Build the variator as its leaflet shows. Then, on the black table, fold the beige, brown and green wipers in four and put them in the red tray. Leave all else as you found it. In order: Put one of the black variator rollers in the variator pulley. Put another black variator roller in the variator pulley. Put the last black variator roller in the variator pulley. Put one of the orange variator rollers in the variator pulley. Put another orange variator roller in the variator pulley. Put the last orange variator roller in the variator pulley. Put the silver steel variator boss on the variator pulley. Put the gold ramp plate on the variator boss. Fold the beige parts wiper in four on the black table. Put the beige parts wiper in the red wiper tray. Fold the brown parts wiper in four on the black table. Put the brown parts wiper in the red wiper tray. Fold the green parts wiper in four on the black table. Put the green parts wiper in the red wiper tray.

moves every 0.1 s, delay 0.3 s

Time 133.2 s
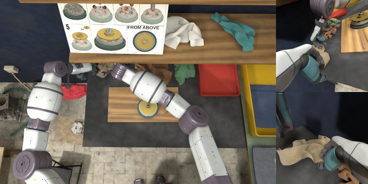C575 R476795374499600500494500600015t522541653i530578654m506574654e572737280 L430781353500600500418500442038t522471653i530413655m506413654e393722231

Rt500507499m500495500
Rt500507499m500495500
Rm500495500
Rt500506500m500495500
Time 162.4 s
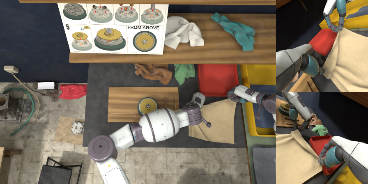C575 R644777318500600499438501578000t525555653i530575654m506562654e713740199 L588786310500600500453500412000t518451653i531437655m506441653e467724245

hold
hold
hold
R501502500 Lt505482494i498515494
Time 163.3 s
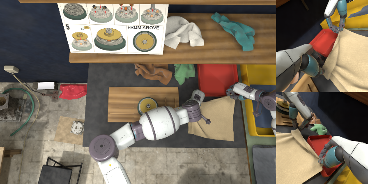C575 R645779321500600499438500578000t525555652i530575654m506563654e710740202 L588787313500600500454501411000t518450653i531435656m506439653e468725245

R500502493i500503500 Lt500508500i500494500
R500500492500501500500t500496500 L500499499t500502500
R499495489500503500500m500501500 L499494496500497500500
R499490485500506500500 L499487491500494500500
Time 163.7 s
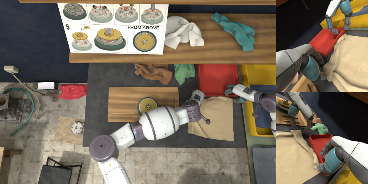C575 R645781320500600500438500578034t521531653i530587655m506585654e711741200 L588787313500600500453501411035t521471653i529413655m505416654e468725245

R499484479500508500500 L498479485500492500500e497492501
R499482475500508500500 L497475480500492501500
R499486472500509500500 L497480478500491501500
R499493471500510500500 L498490477499491500500
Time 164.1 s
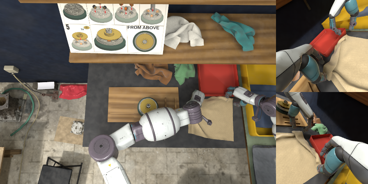C575 R644778315500600500443500582037t521529653i530587655m506587655e714741197 L587784311501600500458501409038t521471653i530413655m505413655e468725245

R499500470500511500500e515501479 L498498478499490500500
R498502470499511500500 L497500479499489501500
R499504467499511500500 L498502478500489501500
R499504465500512500500 L498503477500489501500e504505500
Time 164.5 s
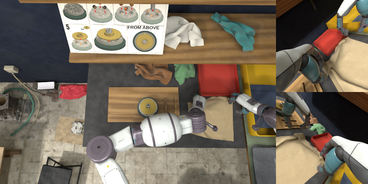C575 R644774303500600500454500589037t521529653i530587655m506587655e720741190 L586777302501600500470501405038t521471653i530413655m505413655e466723245

R498508463500512500500 L498506476500489500500e504506500
R498511462499512500500 L498507476500489501500e505508500
R498516460499511500500 L498511475499489501500e506512499
R499517460499511500500 L498511475499490501500e507512499
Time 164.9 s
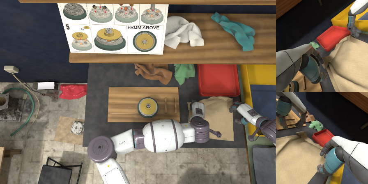C575 R644775290500600501469499595037t521529653i530587655m506587655e725742180 L585778293501600500485501401038t521471653i530413655m505413655e466726244

R499517464499509500500 L498512478499491501500e505512498
R499513473499507500500 L498510484500493501500e505510499
R499509483500505499500 L499507490500496500500
R499507490 L500506494500498500500
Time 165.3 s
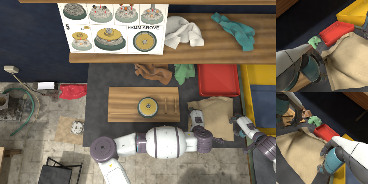C575 R643781274500600500485500599037t521529653i530587655m506587655e729745169 L584782283501600500500500400038t521471653i530413655m505413655e468730243

R500503496 L500502498
R500501499499500500500
R500500500
hold
